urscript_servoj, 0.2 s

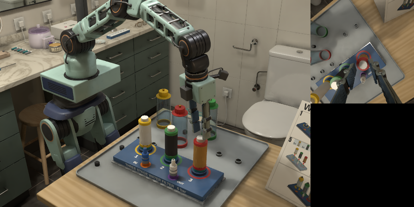R joints 3 54 -21 51 25 78 -91, 683 -106 197, 5 12 -99, 94 -35 0, 38. Torso joints 434. Base. Camera 1167 -946 794, -55 70 -47, 79 61 -2
servoj([0.0594, 0.9406, -0.3713, 0.8833, 0.4401, 1.3630, -1.5968])
rq_move(184)
set_torso([0.434])
set_base([0.000, 0.000, 0.0000])

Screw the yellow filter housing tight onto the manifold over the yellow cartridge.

servoj([0.0049, 0.8142, -0.3741, 1.0504, 0.4060, 1.3260, -1.6318])
rq_move(149)
